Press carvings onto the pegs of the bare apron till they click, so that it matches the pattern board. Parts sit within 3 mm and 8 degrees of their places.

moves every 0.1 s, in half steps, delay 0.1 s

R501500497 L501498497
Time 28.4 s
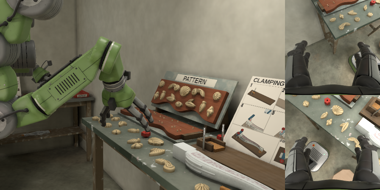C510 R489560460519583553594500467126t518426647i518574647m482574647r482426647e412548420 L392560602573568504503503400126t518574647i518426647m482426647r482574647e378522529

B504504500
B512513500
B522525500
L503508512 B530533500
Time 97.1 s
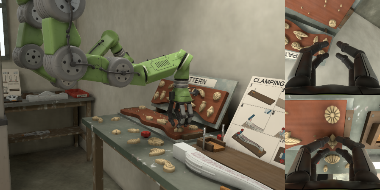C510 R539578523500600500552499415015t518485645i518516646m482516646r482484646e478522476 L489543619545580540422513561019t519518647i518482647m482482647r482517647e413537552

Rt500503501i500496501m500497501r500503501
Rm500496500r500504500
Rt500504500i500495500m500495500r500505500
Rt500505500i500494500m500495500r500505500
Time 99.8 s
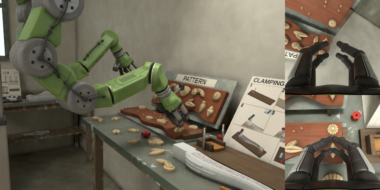C510 R542577524551580531552501414000t518493646i518505647m482506645r482493646e452540456 L489543619545579540422513561019t519518647i518482647m482482647r482517647e414537552

R499542498t500503499
hold
hold
R495506496t500501498i500498498m500498500r500502499
R490474494497496502500t500494500i500506500m500505502r500495501
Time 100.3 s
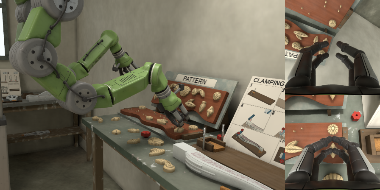C510 R541577524550581531552501414000t518493646i518506647m482506645r482493646e452540456 L489543619545579540422513561019t519518647i518482647m482482647r482517647e414537552

R479454492495478491500t500486500i500515500m500514501r500487500
R464450486492460482500t500485501i500517501m500516501r500485501
R454470481487452478500t500490500m500512500
R457486481483450475500i500506500
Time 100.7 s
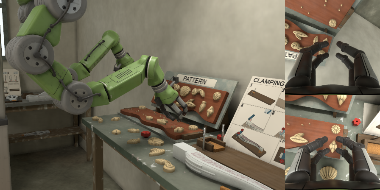C510 R536569522550579537568491427024t518479647i518519647m482519646r482482646e448540453 L490544619545580540422513561019t519518647i518482647m482482647r482517647e414537552

R461496486476448475500m500501500r500498500
R466498490471450475500t500501500
R469500490471452478500i500499500
R468498489472452477500
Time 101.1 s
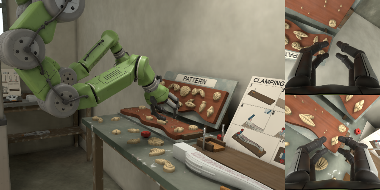C510 R528568520550576541585465461029t518478646i518522647m482522646r482478647e441540446 L489543619545580540422513561019t519518647i518482647m482482647r482517647e414537552

R467498487471450475500r500501500
R467500487471452475500t500501500i500499500
R468502489471452475500
R471502489471452475500
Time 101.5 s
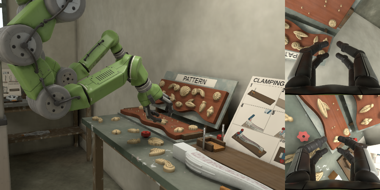C510 R520567517548576543582443508026t518479646i518521647m482521646r482479647e434541441 L489543619545580540422513561019t519518647i518482647m482482647r482517647e414537552

R471504489471452475500
R472504491471452475500
R471504489471450475500
R470506488472450477500
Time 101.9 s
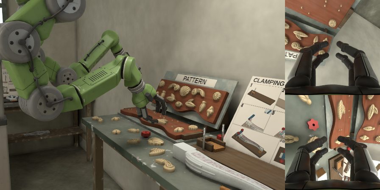C510 R515568515547576544563436544026t518479646i518521647m482521646r482479647e431541437 L489543619545580540422513561019t519518647i518482647m482482647r482517647e414537552

R471506489464450486500
R472506491455448498500
R473508493448446510500
R473508493446444518500
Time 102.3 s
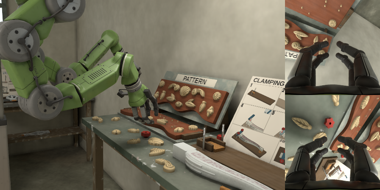C510 R507571513534588534530456584026t518479646i518521647m482521646r482479647e434539440 L489543619545580540422513561019t519518647i518482647m482482647r482517647e414537552

R471508494445442525500
R467510491449440528500
R463514489457438525500
R461520488466442522500
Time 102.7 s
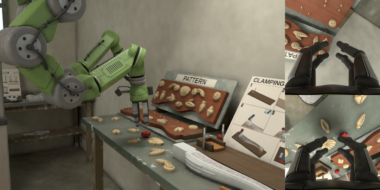C510 R501573511510599511497489599026t518479646i518521647m482521646r482479647e443535449 L489543619545580540422513561019t519518647i518482647m482482647r482517647e414537552

R462536487480458514500
R468550489494478506500
R482546492501492502500
R493534495
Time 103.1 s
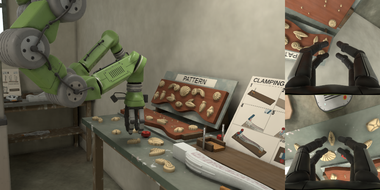C510 R493582508500600500471500596026t518479646i518521647m482521646r482479647e445534451 L489543619545580540422513561019t519518647i518482647m482482647r482517647e413537552

R499516498500500500500
R498504501
hold
hold
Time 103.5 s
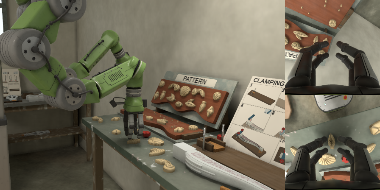C510 R493585508500600500470500595026t518479646i518521647m482521646r482479647e444536450 L489543619545580540422513561019t519518647i518482647m482482647r482517647e414537552

R498500497
R500504496500496500500
R500508496500494500500
R501508497500492500500
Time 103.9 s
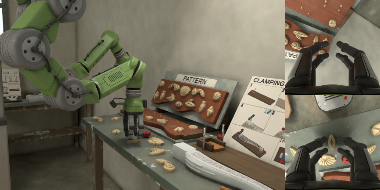C510 R493586508500600500469500595026t518479646i518521647m482521646r482479647e444536450 L489543619545580540422513561019t519518647i518482647m482482647r482517647e414537552

R499510498500490500500
R499510498
R499510498501496497500
R499510498
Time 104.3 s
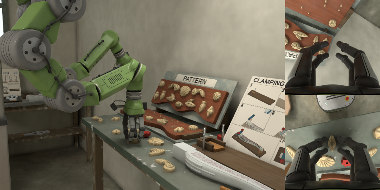C510 R493588508500600500464500593026t518479646i518521647m482521646r482479647e444538450 L489543619545580540422513561019t519518647i518482647m482482647r482517647e414537552

R499510498
R499508498
R499508498
R497506499
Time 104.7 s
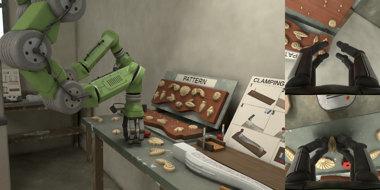C510 R493591508500600500463500593026t518479646i518521647m482521646r482479647e443539449 L489543619545580540422513561019t519518647i518482647m482482647r482517647e414537552

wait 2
Rt500502500i500498500m500498500r500503500
Rt500504500i500496500m500496500r500505500
Rm500496500
Rt500504500i500496500m500496500r500505500
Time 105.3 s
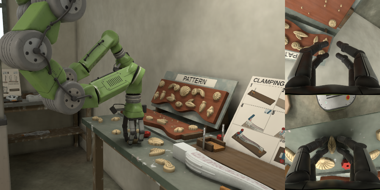C510 R493591508501600500463500593022t518481646i518519646m482520646r482481647e443539449 L489543619545580540422513561019t519518647i518482647m482482647r482517647e414537552

Rt500504500i500496500m500496500r500505500
Rt500504500i500496500m500496500r500505500
Rt500504500i500496500m500496500r500505500
Rt500504500i500496500m500495500r500505500
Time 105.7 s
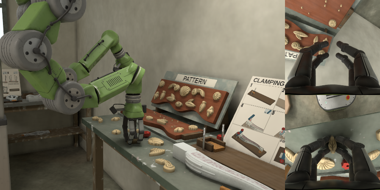C510 R493591508501600500463500593013t518486646i518515646m482515646r482486647e443539449 L489543619545580540422513561019t519518647i518482647m482482647r482517647e414537552

Rt500499500i500498500m500501500r500500499
R499502498t500504498i500493497m500493497r500508497
Rt500509496i500486494m500485493r500515493
Rt500514494i500481491m500480491r500521491
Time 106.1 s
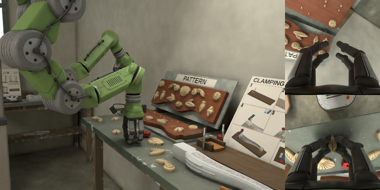C510 R493591508501600500463500593010t518487646i518514646m482515647r482487647e443539449 L489543619545580540422513561019t519518647i518482647m482482647r482517647e414537552

R499496498
R500478500t500512495i500483492r500519491
R504456502t500507497i500489496m500487495r500513495
R511434507500498500500
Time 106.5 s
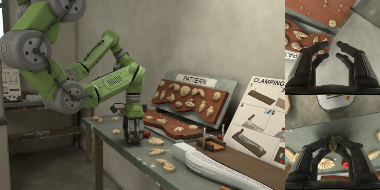C510 R493588508501600500463500593007t519489646i518512646m482513646r482488646e444537450 L489543619545580540422513561019t519518647i518482647m482482647r482517647e414537552

R525424515500494500500
R551438532498492501500t500509496i500486494m500485494r500515493
R576462551498492501500t500507497i500488495m500487495r500513494
R588482560500490500500t499508497i500487495m500486495r500514494
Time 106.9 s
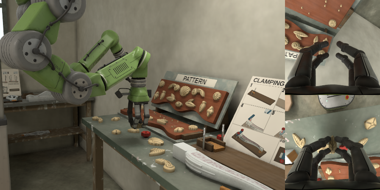C510 R499575512500600500459500591007t519489646i518512646m482513646r482488646e450532456 L489543619545580540422513561019t519518647i518482647m482482647r482517647e414537552

R591492560502488499500t499509496i500485493m500484493r500516493
R590498559502490499500t500511495i500483492m500482492r500518492e575494569 Le500498500
R587502558502492499500i500482492m500481492
R578504550501494497500i500483492r500519491
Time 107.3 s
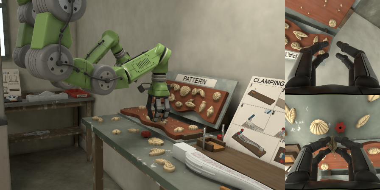C510 R519573525499600499453500588007t518489646i518512646m482513646r482488646e467528472 L489544619545580540422513561019t519518647i518482647m482482647r482517647e413537552

R563506540502496496500
R538512526
R520516514
R506512503
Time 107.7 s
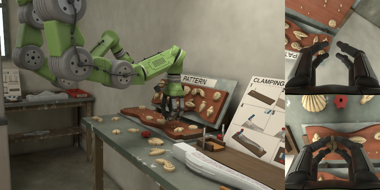C510 R533575535499600499450500586006t519489646i518512646m482513646r482488646e478525482 L489543619545580540422513561019t519518647i518482647m482482647r482517647e413537552

R502504499t499509496i500486494m500485493r500516493
Rt499508496i500488495m500487494r500514494
Rt499507497i500489496m500487495r500513495
hold
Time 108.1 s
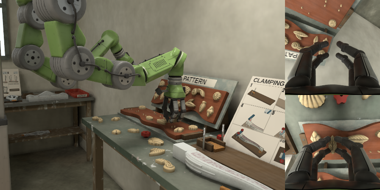C510 R534577535500600500450500586007t519489646i518512646m482513646r482488646e479526483 L489543619545580540422513561019t519518647i518482647m482482647r482517647e413537552

hold
R497504499
R497510499
R499514498
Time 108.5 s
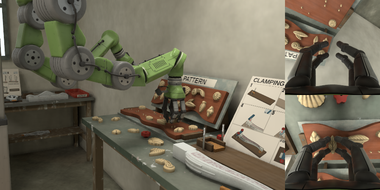C510 R534578536500600500450500587007t518489646i518512646m482513646r482488646e479526483 L489543619545580540422513561019t519518647i518482647m482482647r482517647e413537552

R499516498
R498518497
R498518497
R499516498
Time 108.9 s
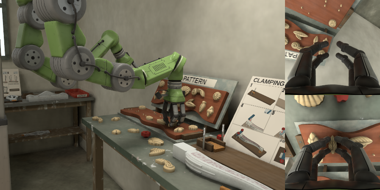C510 R534582535500600500450500586007t518489646i518512646m482513646r482488646e479527482 L489543619545580540422513561019t519518647i518482647m482482647r482517647e413537552

R499512498
Rt500508497i500488495r500514494
Rt500510496i500486494m500484494r500516493
R499508498t500511495i500484493m500482492r500518492
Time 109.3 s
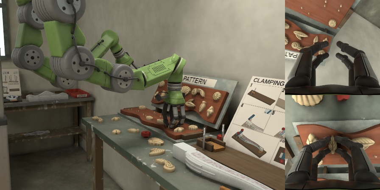C510 R534583535500600500450500587007t518489646i518512646m482513646r482488646e479528482 L489543619545580540422513561019t519518647i518482647m482482647r482517647e413537552

Ri500483492r500519491
Rt500509496i500487495m500486494r500514494
R499504498t500503499i500496499m500495499r500505499
R499500498t500499500i500501500m500501500r500499500
R498498497t500498500i500501500m500501500r500499500
R498492497t500498500i500502500m500502500r500498500
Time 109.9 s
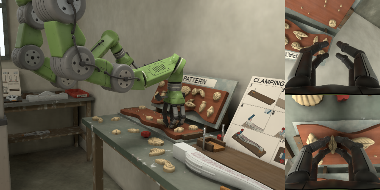C510 R534583536500600500450500587010t519488646i518513646m482514646r482487647e479528482 L489543619545580540422513561019t519518647i518482647m482482647r482517647e413537552

R499478498t500498500i500502500m500502500r500498500
R497468499t500494500i500506500m500506500r500494500
R496478498
Rt500495500m500503500
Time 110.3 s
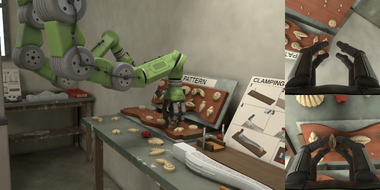C510 R534579536500600500450500587018t519483646i518517646m482518646r482483647e479527482 L489543619545580540422513561019t519518647i518482647m482482647r482517647e413537552

Rm500501500
Rr500499500
R499496498t500502500i500498500m500498500r500503500
R499490498501500497500t500504500i500496500m500496500r500505500
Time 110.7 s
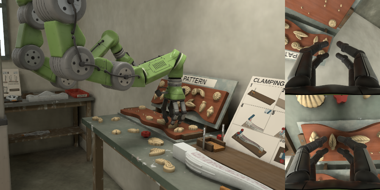C510 R534578535500600500450500587024t519480646i518520646m482520646r482480647e479526482 L489543619545580540422513561019t519518647i518482647m482482647r482517647e413537552

R499484498504500491500m500496500
R500486500513500479500t500504500i500496500m500496500r500505500
R503492501520500467500t500504500i500496500m500496500r500505500
R504492502525500455500i500496500m500496500r500505500
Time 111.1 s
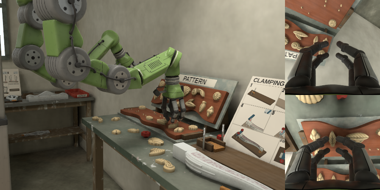C510 R535576536511599507450500587015t519485646i518516646m482516646r482486647e475529480 L489543619545580540422513561019t519518647i518482647m482482647r482517647e413537552

R504494502528500449500t500504500i500496500m500496500r500505500
R503500501529500451500i500496500m500495500r500505500
R503508501524500458500t500504501i500496501r500505500
R502516499514500476500t500504501i500496500m500495500r500505500
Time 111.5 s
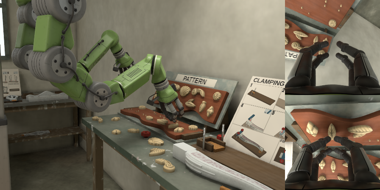C510 R537575537547584527450500587005t519490646i518511646m482510646r482492647e458544465 L489543619545580540422513561019t519518647i518482647m482482647r482517647e413537552

R500522500t500504500i500495500m500495500r500504500
R499526498t500505500i500495500m500495500
R498526497t500503499i500497499m500497499r500504498
R498532497500500500500t500507497i500491496m500492496r500510495
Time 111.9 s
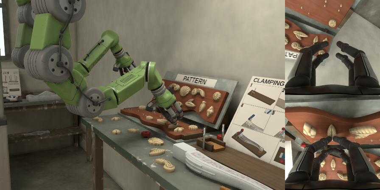C510 R538577538551581529450500587000t519492647i518508647m482507647r482494647e456545464 L489543619545580540422513561019t519518647i518482647m482482647r482517647e413537552

R500536496
R500538496
hold
hold
R501512497t500505498i500492497m500494497r500507497
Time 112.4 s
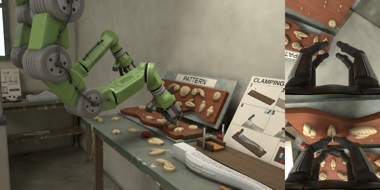C510 R537578538552580530450500587001t518492647i518509646m482507646r482495646e456545463 L489543619545579540422513561019t519518647i518482647m482482647r482517647e413537552

R501486497t500500499i500499499m500501499r500499499
R501462497t500493500i500506500m500508500r500490500
R498444497t500489500i500510501m500510500r500488500
R495454496t500491501
